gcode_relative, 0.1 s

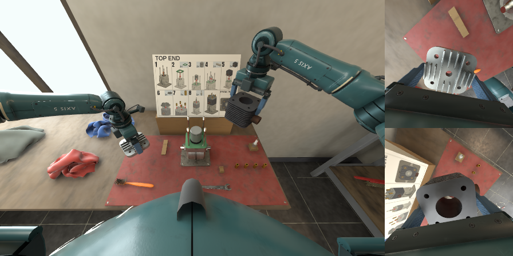R 525 -204 297, 0 0 -100, -74 -67 0, 104. L 454 253 147, 1 0 -100, -75 -66 0, 104. Base. Head 0 46. Camera 112 -1 593, 69 0 -72, 0 -100 0

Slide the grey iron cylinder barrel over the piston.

T1 G91 G1 X-9.7 Y13.0 Z10.8 A0.0 B0.3 C-3.7 S91.5
T2 G91 G1 X-0.9 Y-3.3 Z19.8 A-0.4 B0.1 C7.9 S91.8
